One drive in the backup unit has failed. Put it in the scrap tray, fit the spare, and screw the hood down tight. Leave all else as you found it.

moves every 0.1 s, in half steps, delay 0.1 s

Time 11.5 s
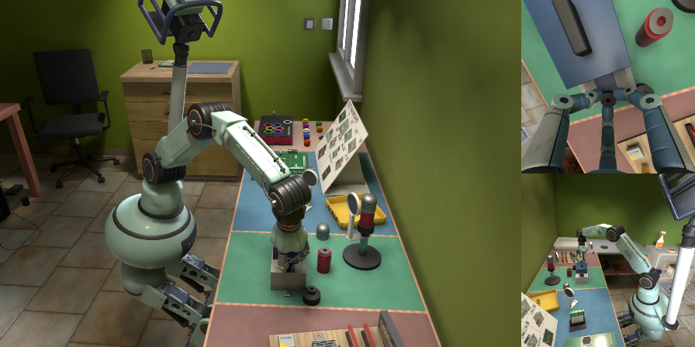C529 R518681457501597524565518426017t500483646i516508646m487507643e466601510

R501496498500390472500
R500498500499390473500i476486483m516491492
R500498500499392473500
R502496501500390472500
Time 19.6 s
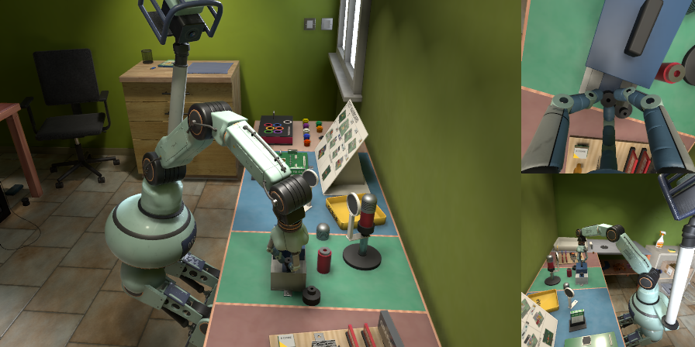C529 R518681457501597525599502487017t500483646i515509647m487509644e466601510

R498498499497390472500i485489490m508490496
R498500499499390473500
R500500497499390473500i485488489m509489494
R500498497499390473500
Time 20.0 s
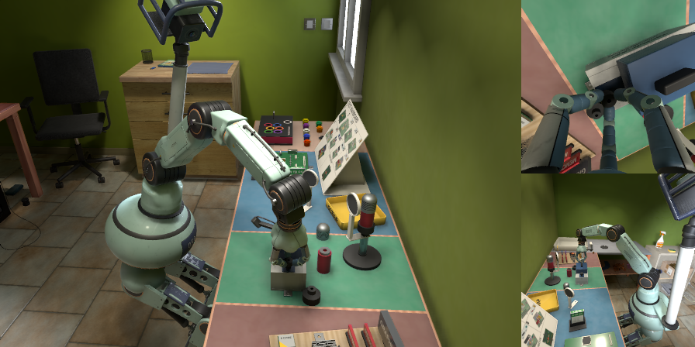C529 R518681457501597524576483563018t500485645i515510647m486510646e466601510

R498498499499390473500
R498500499499392473500
R498500499499390473500t500508496m511488492
R500498500500396474500
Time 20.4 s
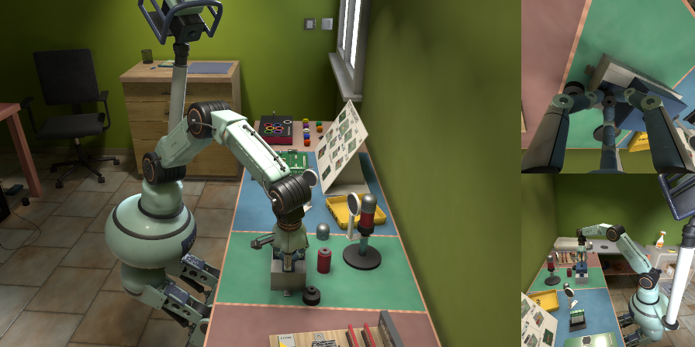C529 R518681457502597524501476597018t500485644i514510646m485510646e466600510

R501498498500436484500
R500498497501476493500
R500498497501496498500
hold
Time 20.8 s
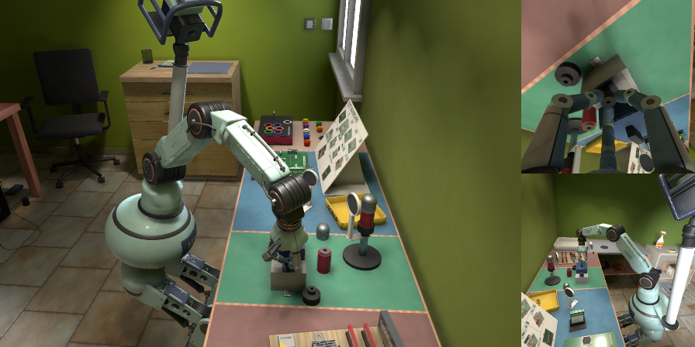C529 R518681457502597524461478590017t500484644i513510645m484509646e466601510

Rt500506498i490491493m510491494
Rt500502499i497497498m504497498
R501496498500504500500t500499500i501500500m499500500
R501492498500514503500t500497500i503501500m497501500
R500490497501532508500t500495500i504502499m496502499
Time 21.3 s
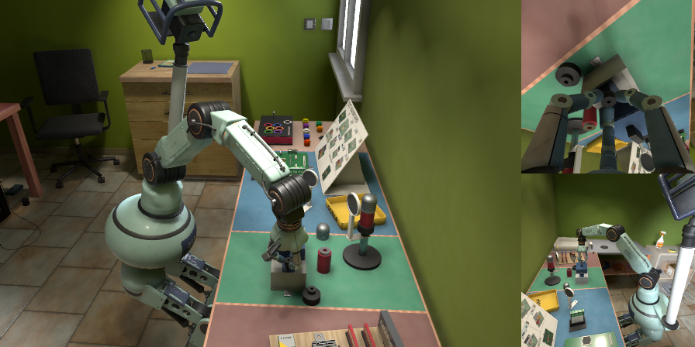C529 R518681456502597524463478590021t500483644i515512646m483511647e466601510

R498490499502564517500i503501499
R500492500504592524500t500497501i504501501m497502500
R500494500502606525500t500497501i504500501
R500498500501610527500t500497502m498501500
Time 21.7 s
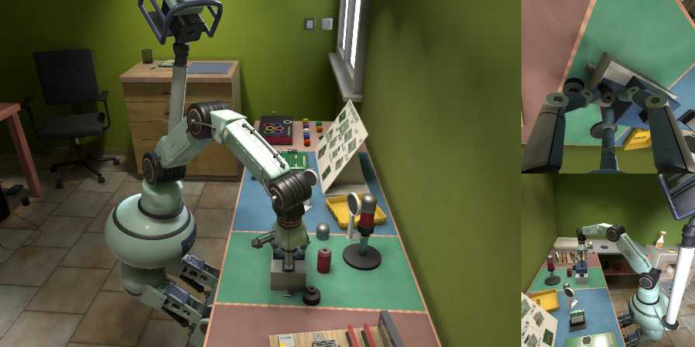C529 R518678456501597524517476595029t500479645i519513646m480512646e466601510

R500500500503608528500t500497501i502500500
R500500500504610527500t500498501m499500500
R500500500502608525500i501500500
R500500500501608527500
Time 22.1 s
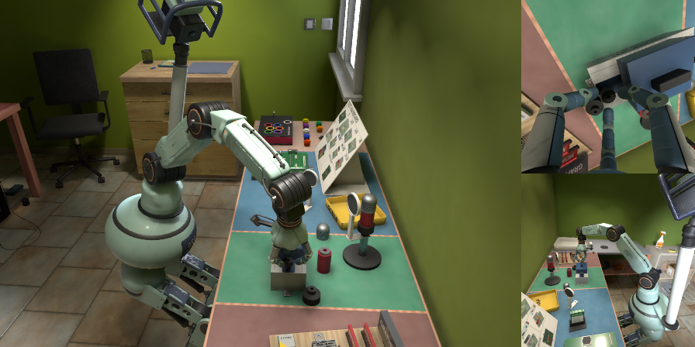C529 R518678456502597524585486550034t500475646i521513646m478513646e466601510

R500500500503608528500t500499500
R500500500504608527500
R500500500502608525500
R500500500501608527500
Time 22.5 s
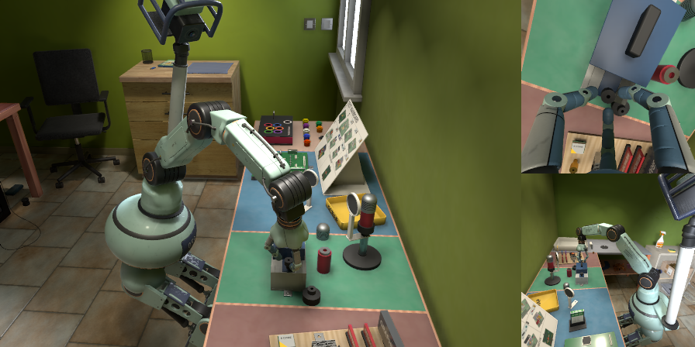C529 R518678456502597525596505473035t500474646i521513646m478513646e466601510

R500500500503610528500
R500500500503608528500
R500500500501610527500
R500500500501610527500
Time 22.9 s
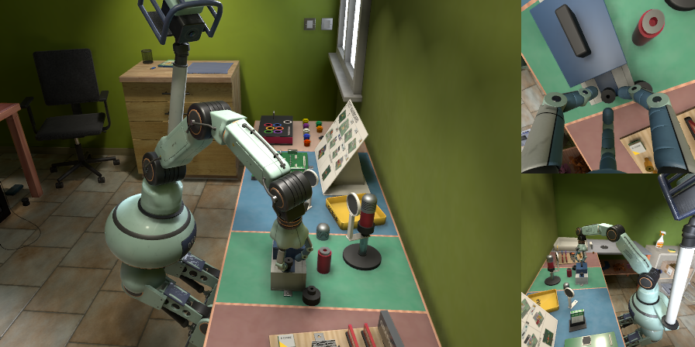C529 R518678456501597525543522412035t500474646i521513646m478513646e466601510

R500500500502610525500
R500500500503610528500
R500500500503610528500
R500502500501608527500
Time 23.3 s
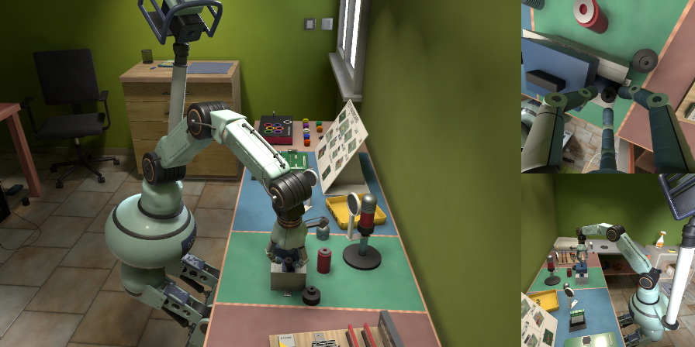C529 R518678456501597525461523411035t500474646i521513646m478513646e466601510

R500502500501608527500
R500504500501608527500
R500508500501610527500
R499508502502602525500
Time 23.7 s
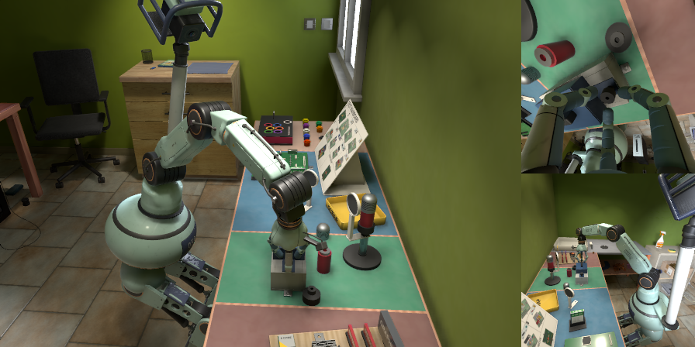C529 R518679456501597524406509468035t500474646i521513646m478513646e466601510

R500506503501564514500
R500502500501524506500
hold
hold
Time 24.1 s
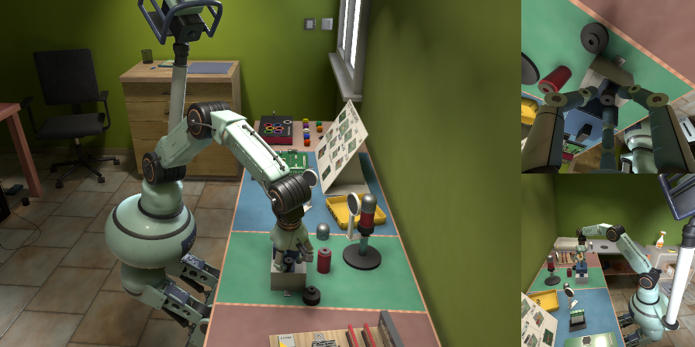C529 R518680456502597525400500507035t500474646i521513646m478513646e466601510

R502504501t500504500i497498500m504498500
R500506503500498500500
R499506502500488497500t500504500m504498500
R500502500498472493500t500504500i497498500m504498500
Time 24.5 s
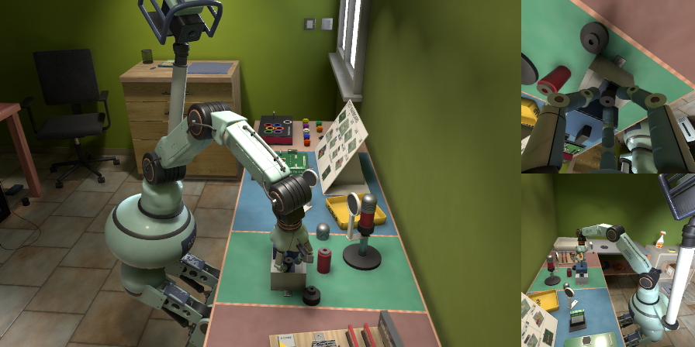C529 R518681457501597525400500505028t500478646i519511646m481511646e466601510

R500500500497440485500t500504500i497498500m504498500
R500500500498408477500t500504500i497498500m503498500
R500500500499394473500t500502499i497498499m504498498
R500500500499390473500t500506497i492495496m509495495
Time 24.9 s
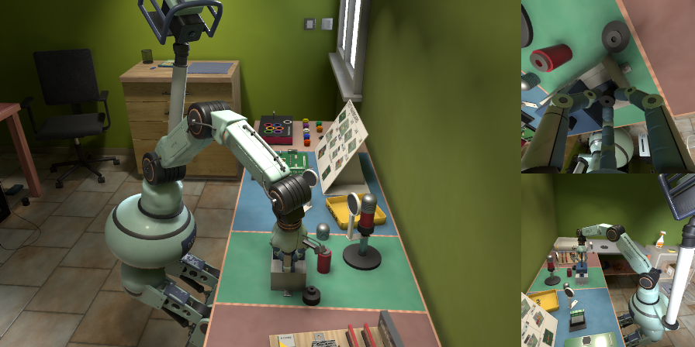C529 R518681457501597524412512455021t500481647i516509646m484509647e466601510

R500500500499390473500t500511494i487492492m514492491
R500500500499392473500i487492492m514492492
R500498500497390472500m512493493
R500498500497392472500m512493494
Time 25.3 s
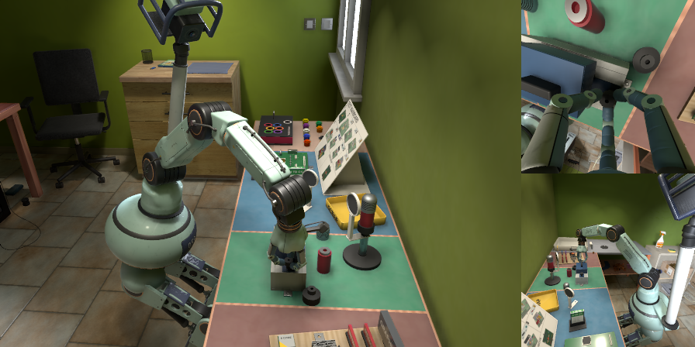C529 R518681457501597525476524406018t500482646i514509645m486508644e466601510

R500498500497390472500t500511495m511493495
R500498500499390473500
R500498500499390473500
R498498499499392473500
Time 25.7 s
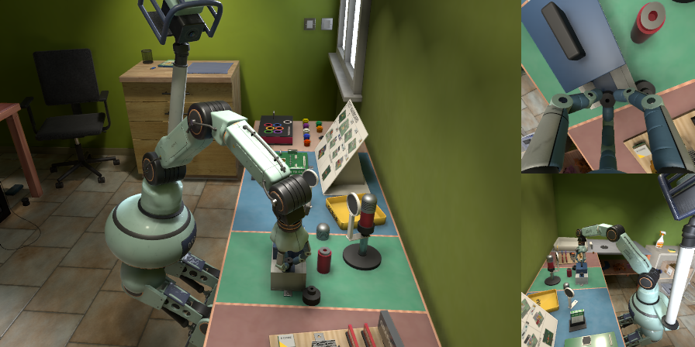C529 R518681457501597524556519420018t500482646i514509645m486508644e466601510

R498498499499390473500t500510495i490492494m509494496
R498498499499390473500t500511495i488491493m510493496
R498498499499390470500i488491492m509492495
R498500499499390470500t500510495i487490491
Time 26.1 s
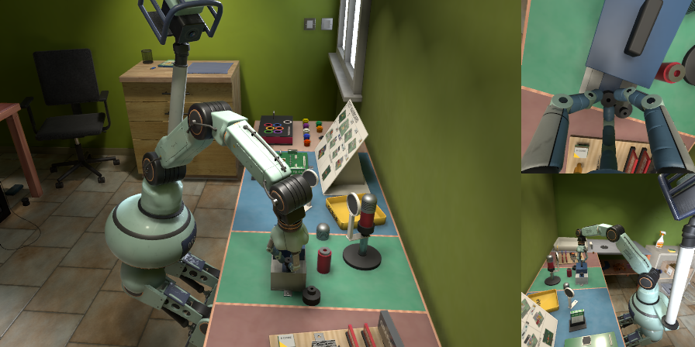C529 R518681457501597524599502487018t500483645i515509646m487509645e466601510

R498500499499390473500m509491495
R498500499498390475500
R498500499499390473500
R500498500499392473500
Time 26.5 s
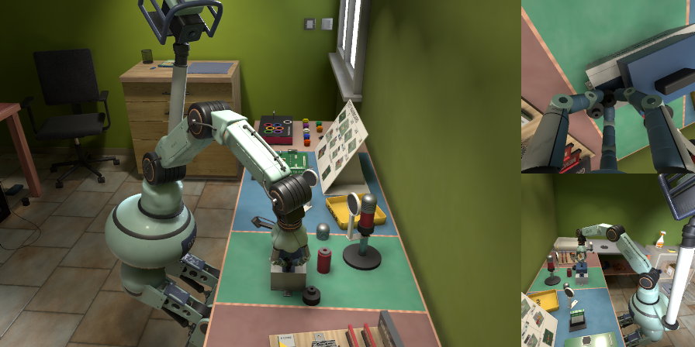C529 R518681457501597524575484564018t500485644i515510646m486510645e466601510

R500500500499390473500t500507497m511489493
R498500499499390473500
R498500499499390473500
R498500499500398474500
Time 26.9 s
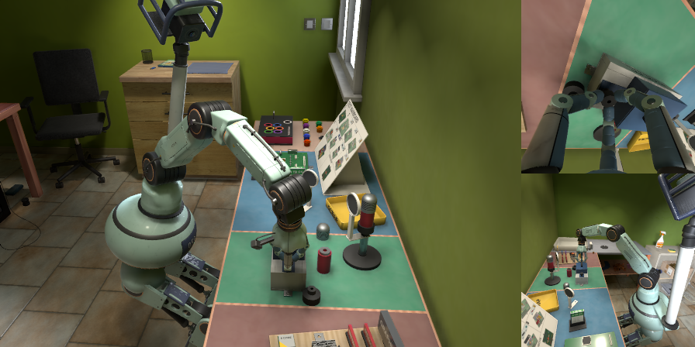C529 R518681457501597524501476597018t500485644i514510646m485510646e466601510

R498498499500436484500
Ri489488492m514490492
hold
hold
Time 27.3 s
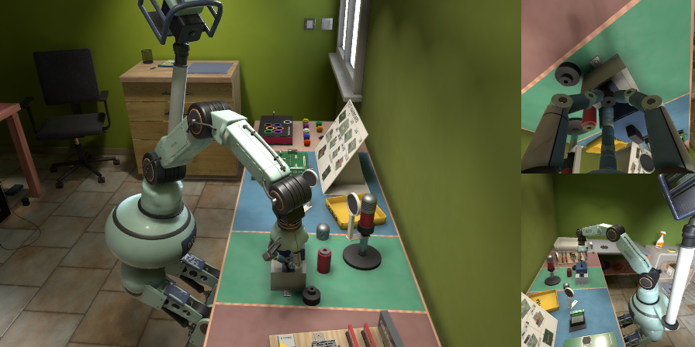C529 R518681457501597524462478590018t500484644i513510645m484509647e466601510

Rt500503499i495494497m508495496
R500496497t500501500i500500501m500500499
R500492497500514503500t500498500i502501500m498501500
R498490499499532507500t500496500i503502499m497502499
R500488500499562514500t500496500i503501499m497501500
R500490500498590522500i503501500m496502500
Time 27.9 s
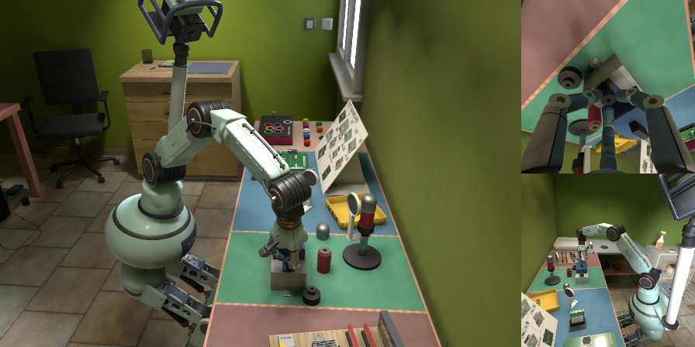C529 R518679456502597523479478595024t500481644i516512645m482511647e466600510

R502494501497602523500t500497501i504501501
R502498501497606523500t500496502i504500501
R500500503496606520500t500496502
R499500502496608520500i502500501
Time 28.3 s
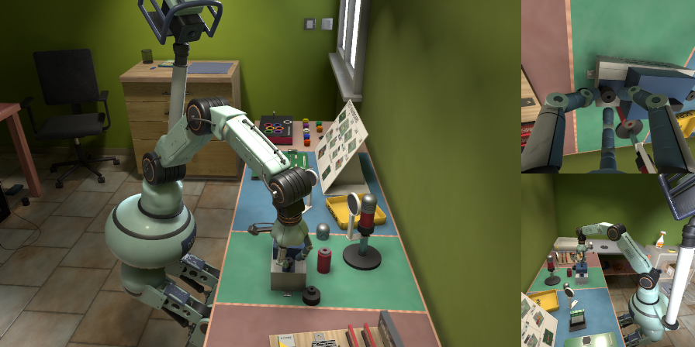C529 R518678456501598519554483582032t500477646i520513646m478513647e465599512

R499498502495606519500
R502500501496608517500t500499500i501500500
R502500501496608517500i501500500
R500500500497608516500
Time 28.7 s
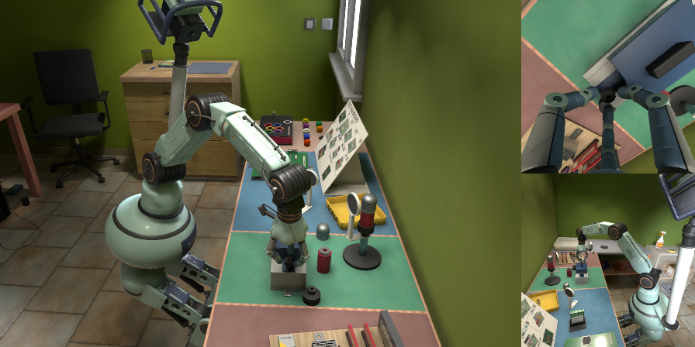C529 R518678456501599515598496519034t500475647i521513646m478513647e465596514

R499500502496608515500
R499500502494608513500
R502498501494608511500
R502500501495608509500
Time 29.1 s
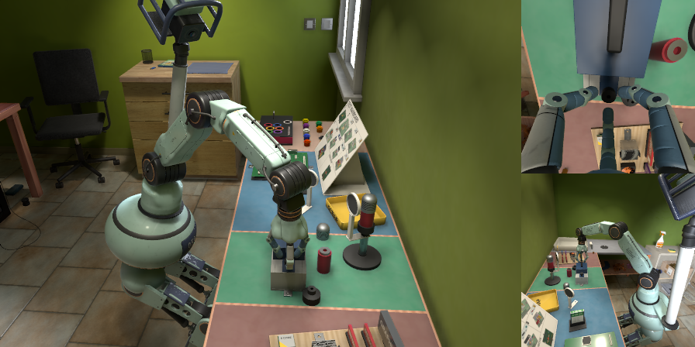C529 R518678457500599510581506442035t500475646i522513646m478513647e465595516

R499500502495610509500
R499500502495608509500
R502500501495608506500
R500500500495608506500
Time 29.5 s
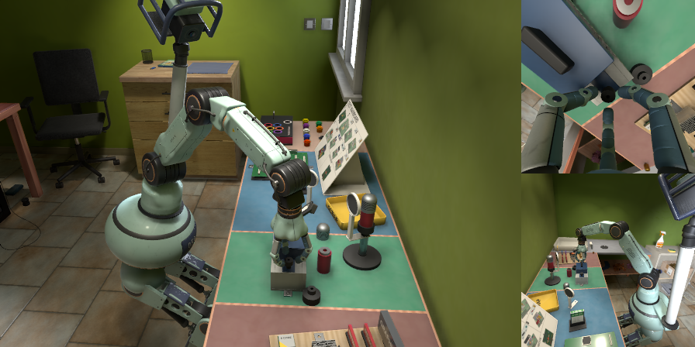C529 R518678457500600506513506401035t500475646i522513646m478513647e464593518

R500498500495608503500
R500500500495608503500
R500504503496608502500
R500506503497608500500
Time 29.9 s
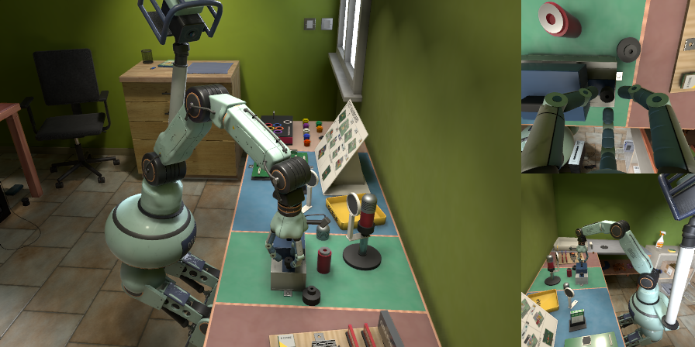C529 R518678457500600502437501422035t500475646i522513646m478513647e464592520

R499506502499610502500
R500508500500602500500
R500506500500562500500
R500502500500524500500
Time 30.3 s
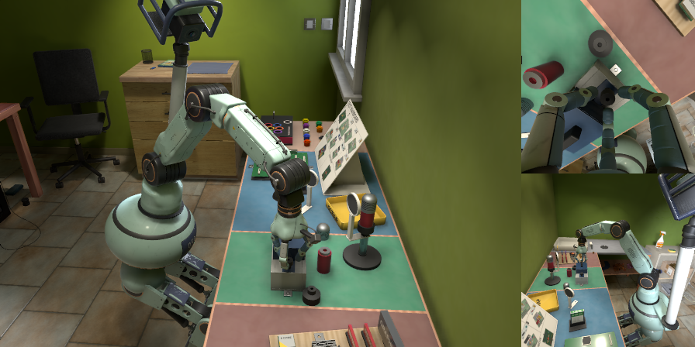C529 R518680457500600501401500486034t500475646i522513646m479513647e464592520

hold
hold
R502504504t500505500i496498500m503496500
R502506504500496500500
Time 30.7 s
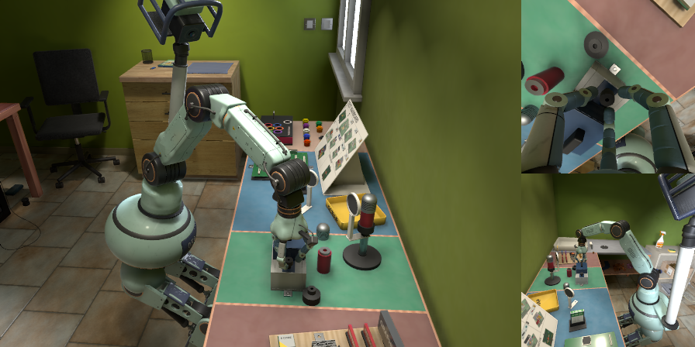C529 R518680457500600501400500491034t500475646i522513646m480514646e464592520

R502506504500488500500t500505500i496498500m503496500
R502502501500474500500t500505500i496497500m502497500
R500500500500444500500t500501499i498499499
R498500499500414500500t500505498i493496497m507496497
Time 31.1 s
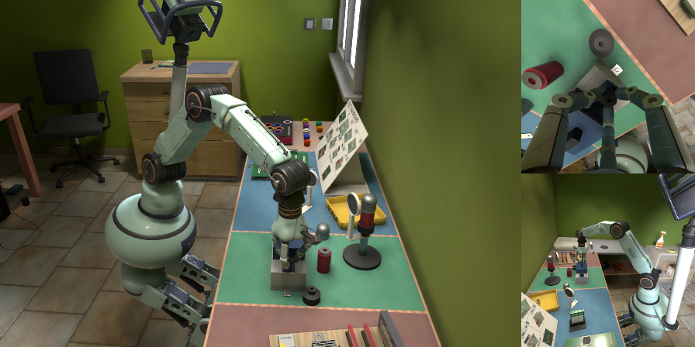C529 R518681457500600501403500475022t500482646i517510647m484509646e464592520

R500500500498400499500t500509496i488492493m513493493
R500500500498398499500t500512495i485490491m516492491
R500498500500398500500t500510495
R501498498500396500500
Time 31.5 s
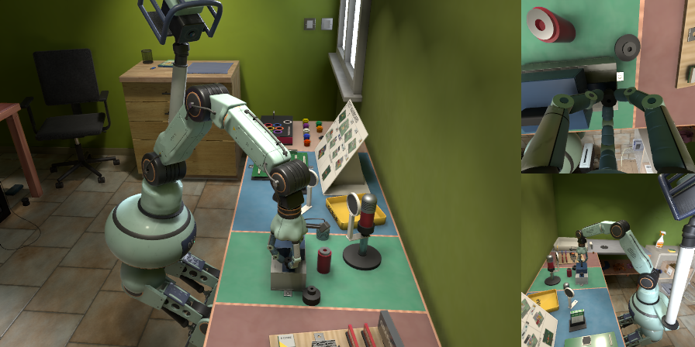C529 R518681457500600501445500417017t500484645i515510646m486508645e464592521

R503498500500398500500
R503498500500396500500
R503498500500398500500
R502498501501398498500
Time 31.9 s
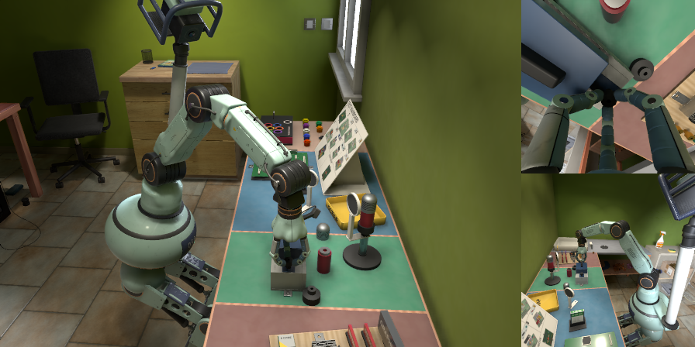C529 R518681457499600501518501402017t500484645i515510645m485507646e464592520

R502496501501396498500
R502496501498396499500
R503496503498396499500
R503496503500404500500
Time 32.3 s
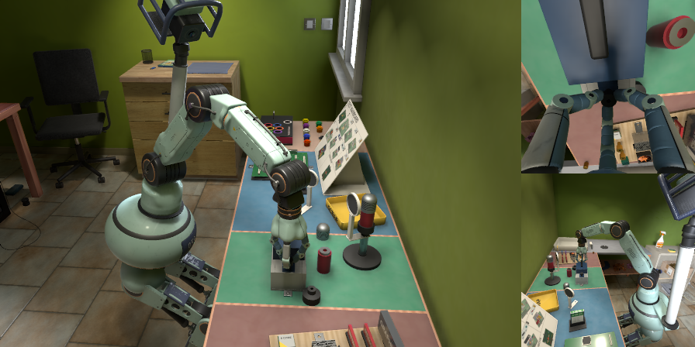C529 R518681457500600500582500442017t500484645i515510645m485507645e464592520

R502496501500440500500
R502496501
R500496503
Ri485492493m515494493
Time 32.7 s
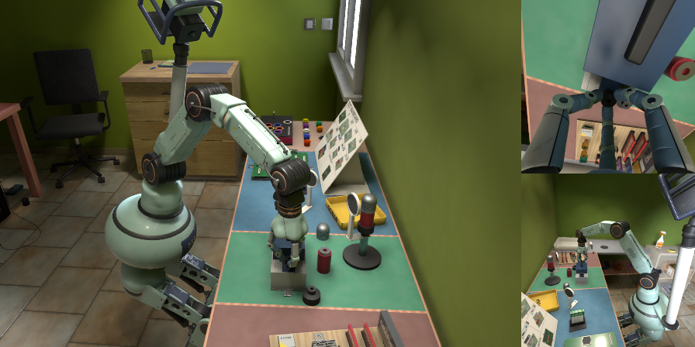C529 R518680457500600500597500475017t500484645i515509645m486507645e464592521

hold
hold
R502486501
R500474500
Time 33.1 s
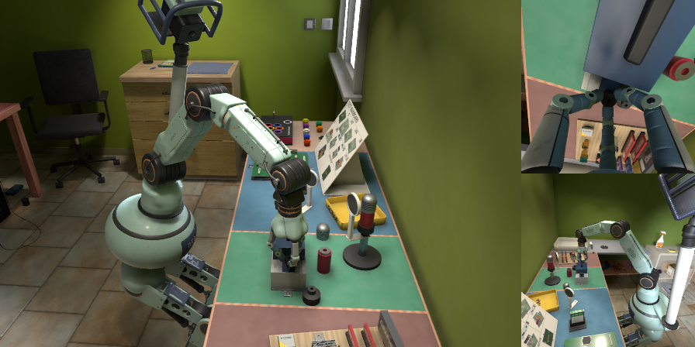C529 R518679457500600500597500475017t500484645i516509646m486507645e464592521

R497468497
R490470490i484492491m514494493
R475478464502510501500
R457490439503520500500
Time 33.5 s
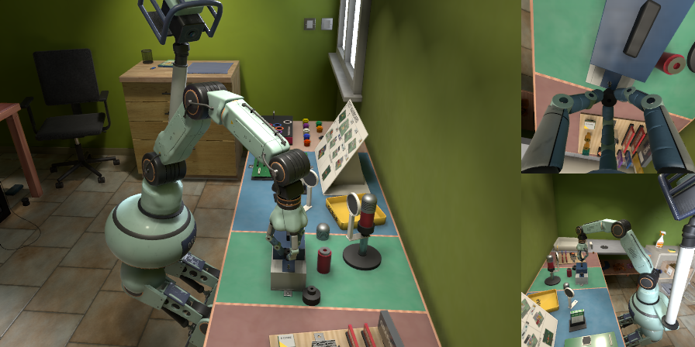C529 R517673456500600500597500474017t500484645i516509646m487508645e463591521

R445506422501526498500
R444520417500532500500
R460554441500534500500
R480588471500532500500
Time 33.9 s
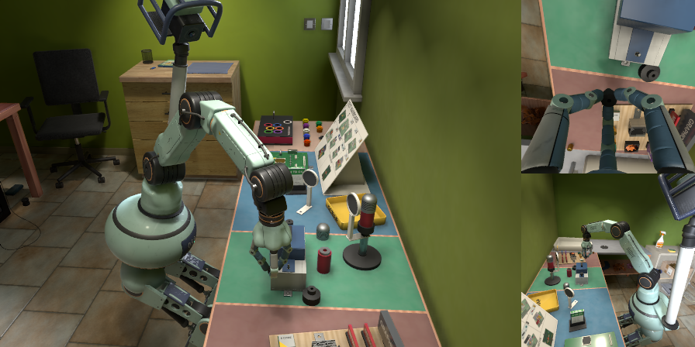C529 R505675439500600502589501454017t500484645i516509646m486508646e460594512

R492600491500526500500
R497592497500518500500
R500566500
R502540501
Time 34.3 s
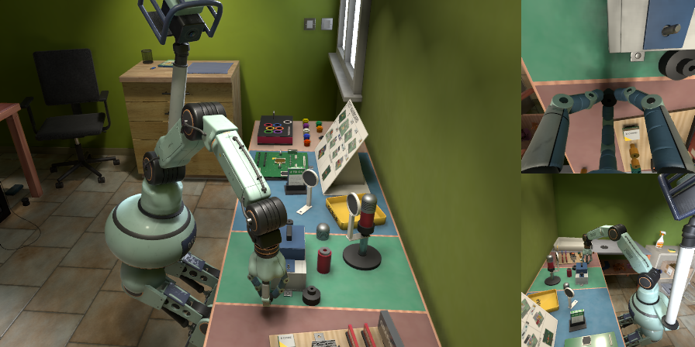C529 R504696437500600502580501440017t500484645i516509646m486508646e462600507

R500516503
R499506502
Ri483493491m513494493
hold
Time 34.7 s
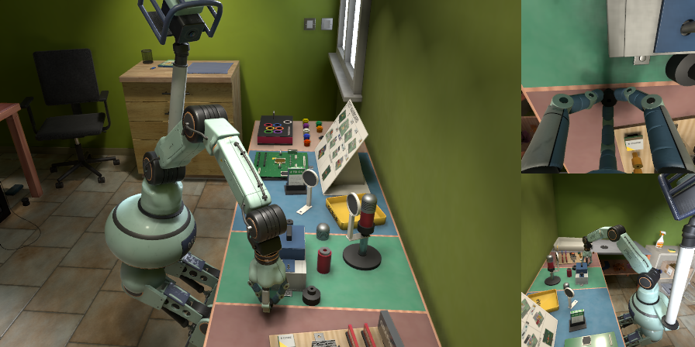C529 R504699437501600502580501440017t500484645i516509646m486508646e463602506

Rt500507497i487494493m510495495
Rt500502499i496498498m504498498
R500498500t500499500i501500500m499501500
Rt500497500i503501500m498502500
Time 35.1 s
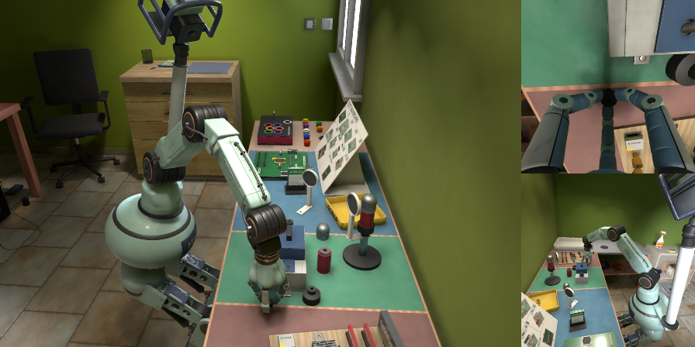C529 R504699437501600502580501440019t500483645i516510646m486508646e463602506

Rt500496500i504502500m497502500
hold
Rt500497500m496502500
Rt500497501
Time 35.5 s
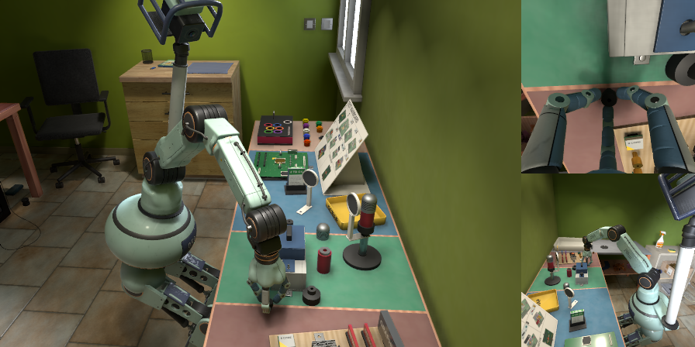C529 R504699437501600502580501440027t500479645i520512646m483510646e463602506

Rm497502500
R500498500t500498501i501500500m498501501
R500492500500502500500
R500470500500504500500
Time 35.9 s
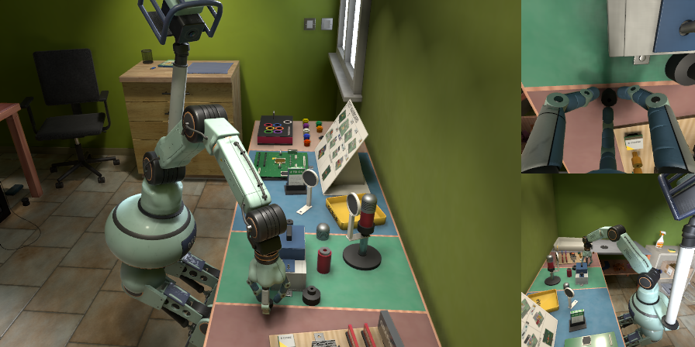C529 R504698437501600502580501440032t500477646i521512646m479512646e463602506

R502446501497510500500t500499500
R504422508496522502500
R506404515494536501500
R508400525493544499500
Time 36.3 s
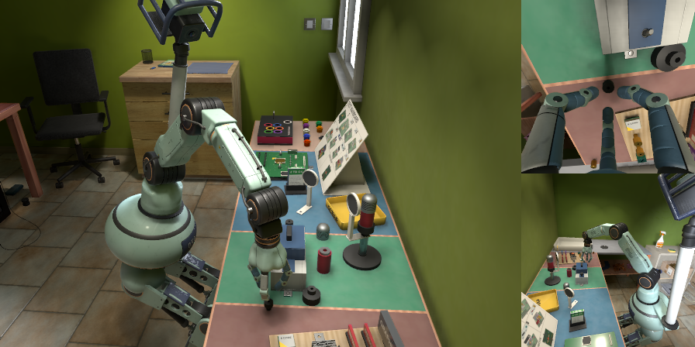C529 R504685438500600500572500430033t500476646i521512646m479512647e461597509

R511408540493548499500
R516430562493552499500
R521454585491554498500
R525476598493552496500
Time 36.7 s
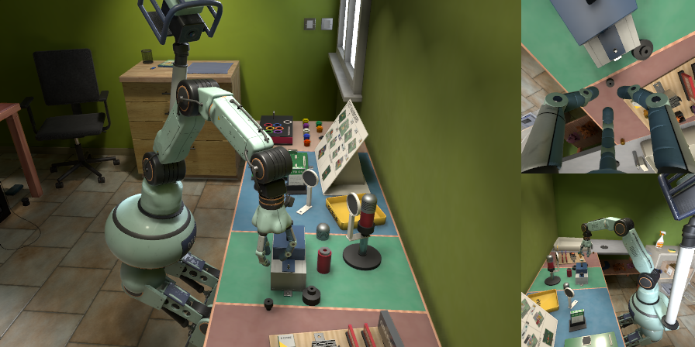C529 R507667449500600493541494409033t500476646i521512646m479512647e458588521

R526492601494548495500
R527498602495546496500
R526498604495544496500
R527498602494544495500
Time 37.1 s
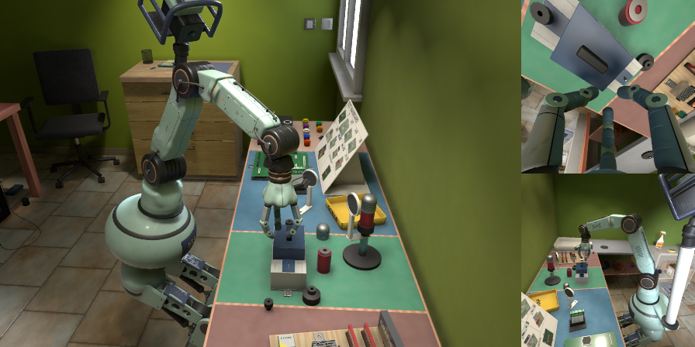C529 R513665471499599487506488401033t500476646i521512646m479512647e454580536

R526500601492544494500
R526502604494546492500
R524508600494548492500
R520536576494550492500
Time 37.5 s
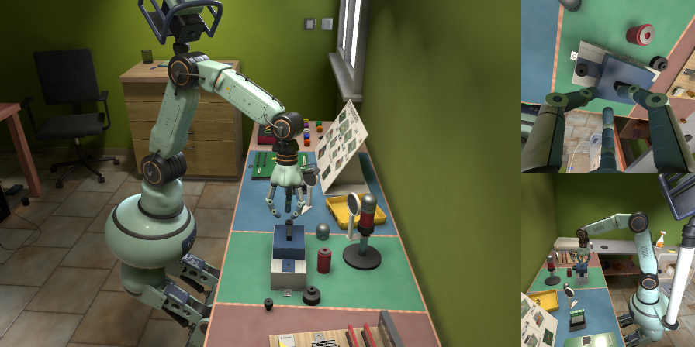C529 R519665493498598481473482405033t500476646i521512646m479512647e449576546

R515566554492548491500
R507574526495534493500
R501562508498518496500
R500536500500508497500
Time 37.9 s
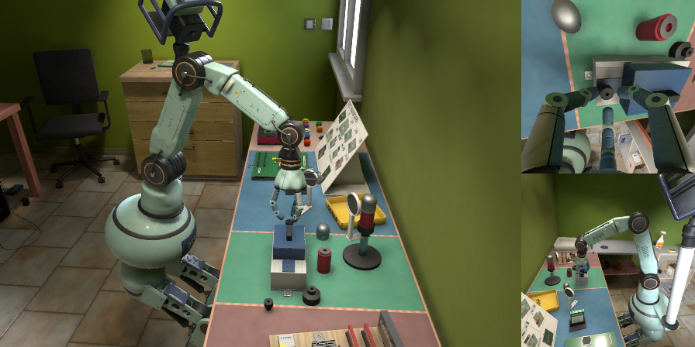C529 R521678503497597477446479419033t500476646i521512646m479512647e451576549

R500512500
hold
hold
R500500497t500504500i496498500m505498500
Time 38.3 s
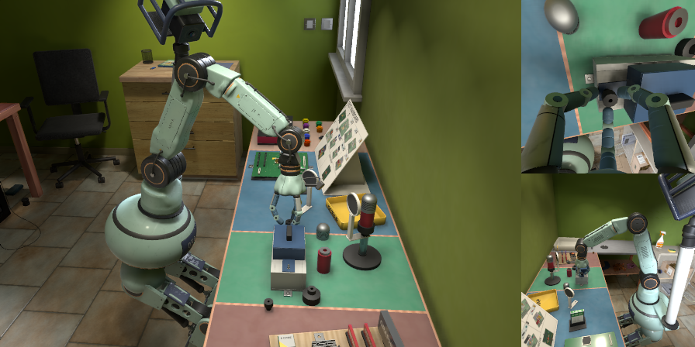C529 R521681503497597477444479420033t500476646i521512646m479512647e453577548

R500500497500498500500
R498500499502490501500t500504500i496498500m505497500
R500500500501474506500t500504500i496498500m504497500
R500500500501442514500t500504500i496498500
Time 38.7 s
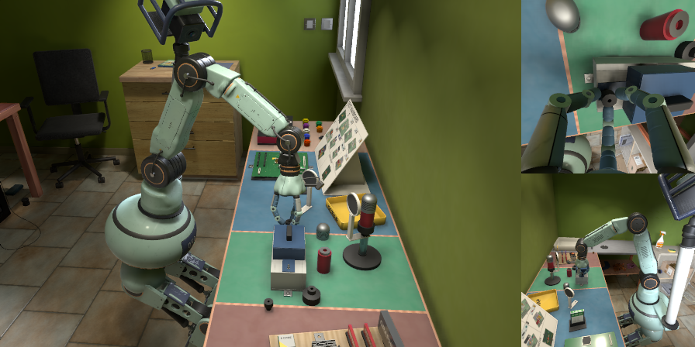C529 R521681502498597477449479417024t500480646i518510647m484509647e453577548

R500500500501414521500t500501499i497498498m504498498
R500500500501400524500t500506497i489493494m512494494
R502500501501396524500t500513493i482488488m520490487
R500500503502396525500t500516491i478486486m524487484
